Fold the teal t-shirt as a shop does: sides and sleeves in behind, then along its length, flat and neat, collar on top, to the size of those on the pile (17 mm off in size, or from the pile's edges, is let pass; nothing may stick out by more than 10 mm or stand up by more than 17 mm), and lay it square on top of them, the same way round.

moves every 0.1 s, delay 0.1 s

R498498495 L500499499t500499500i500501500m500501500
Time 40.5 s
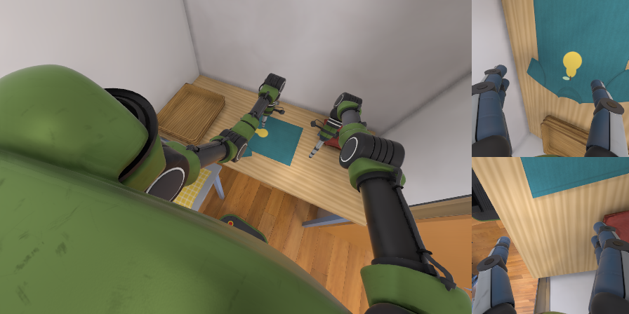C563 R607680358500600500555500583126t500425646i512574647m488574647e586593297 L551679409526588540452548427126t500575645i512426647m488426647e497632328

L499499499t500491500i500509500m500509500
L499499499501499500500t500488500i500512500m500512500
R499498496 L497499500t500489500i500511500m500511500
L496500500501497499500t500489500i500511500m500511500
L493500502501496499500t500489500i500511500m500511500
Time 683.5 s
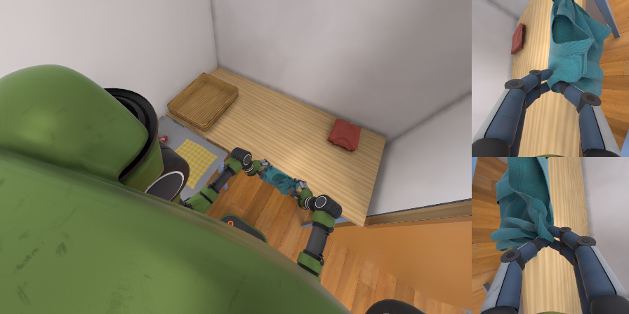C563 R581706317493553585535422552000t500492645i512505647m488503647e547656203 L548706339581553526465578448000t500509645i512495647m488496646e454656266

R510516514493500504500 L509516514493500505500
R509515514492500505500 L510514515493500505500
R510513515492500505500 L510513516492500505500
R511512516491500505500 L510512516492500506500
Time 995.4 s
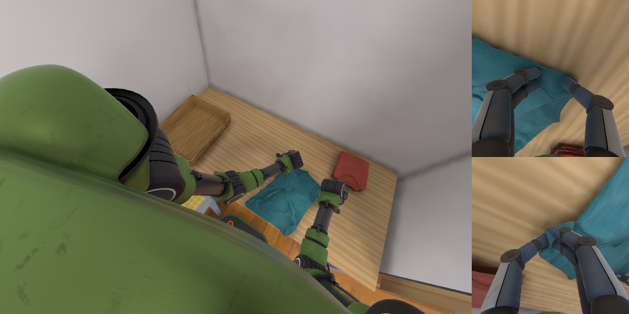C563 R620721297500600503400500507000t500491646i512504646m488505647e558657222 L579727347504600498540501591034t500526646i512475647m488475647e496649293

hold
L499502499t500501500
hold
Lm500499500
hold
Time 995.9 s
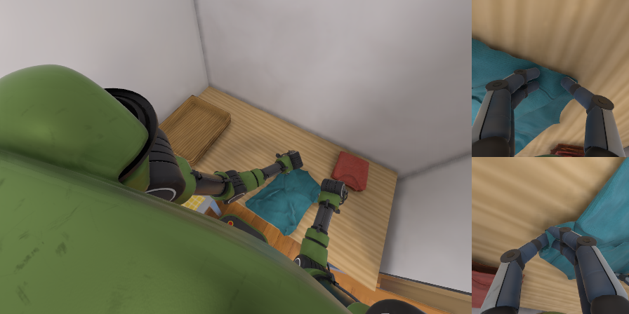C563 R620721297500600503400500507000t500491646i512504646m488505647e558657222 L579728347504600498540500591034t500526645i512475647m488475647e496649294

hold
R499500500
R499500501 L498502500
R499501503501500500500 L498502502
R499502505 L497502504t500502500
R499502508 L496502507
R498502511 L495502509
R498501514 L495501512
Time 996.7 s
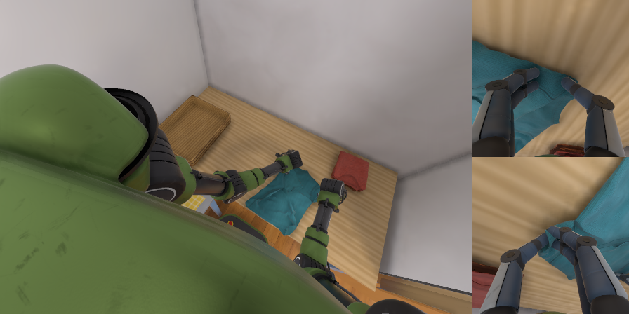C563 R620721299500600504400500507000t500491646i512504646m488505647e559657224 L579728349505600498540500591034t500526645i512475647m488475647e496649294

R497501515500500499500 L494501514501500499500
R497500516 L494502515t500501501m500501500
R497500516 L494502514
R497499516501500499500 L494502514
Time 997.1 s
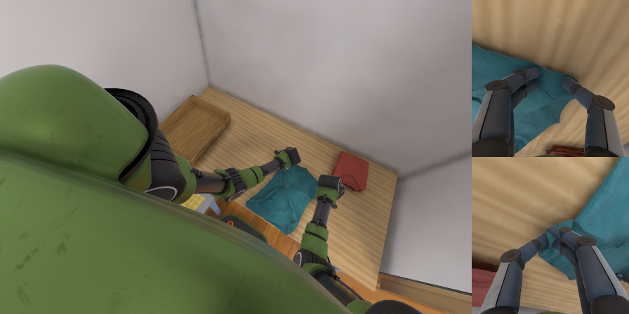C563 R619722303500600504400500507000t500491646i512504646m488505647e560656227 L578728353505600498540500592035t500527645i512475647m488475647e496648296

R497500515 L494502515501500500500
R497501516 L494502515501500499500
R497501516500500499500 L494502514
R497501516 L494502514501500499500
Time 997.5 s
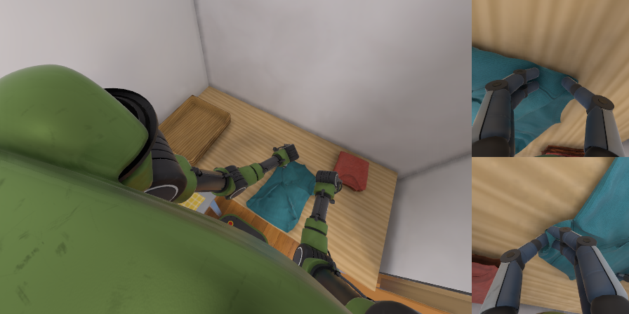C563 R618722309501600504400501507000t500491646i512504646m488505648e562655231 L577728358506600499540499592035t500527646i512475647m488475647e497647298

R497500516500500498500 L494502514t500500499
R497500516 L494502514t500500499
R497500515 L494502515502500500500i500501500
R497500516 L494502515t500500501
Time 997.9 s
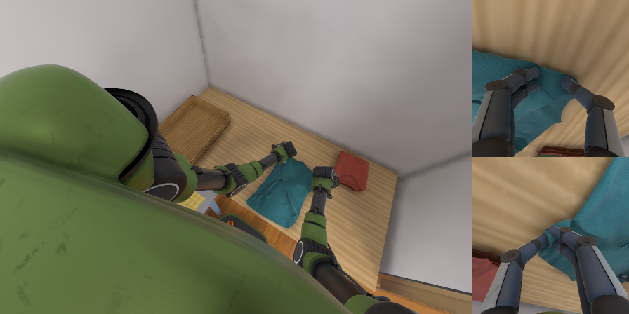C563 R618723315503600504400503507000t500491646i512504646m488505647e563654236 L575728363507600499540498592034t500526645i512475646m488475647e497647300

R497501515500500499500 L494502514t500500501
R497500515 L494502514501500499500
R497500514 L494502513501500499500
R498500512 L495502511
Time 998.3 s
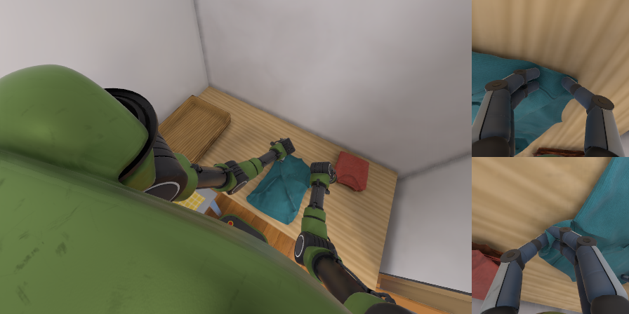C563 R617723320504600504400504507000t500491646i512504646m488505647e564653241 L574728368507600500540497592034t500526646i512475646m488475646e497646302

R498500509501500499500 L496502508m500500501
R498500505 L497502505i500500501
R499499503 L497502503
R499499502 Lm500499500
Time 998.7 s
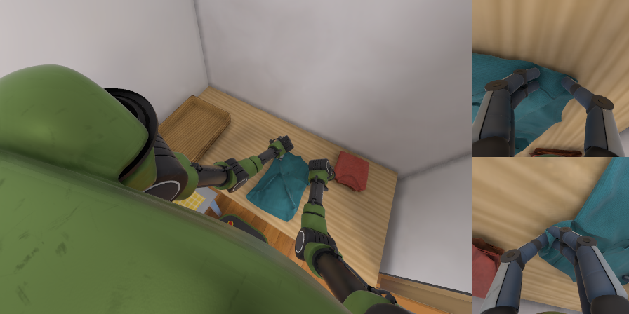C563 R616723324505600505400504507000t500491646i512505646m488505647e565652243 L573728372507600501540496592034t500526646i512475646m488475647e498645304

hold
hold
hold
R500500499500501500500
R501501498
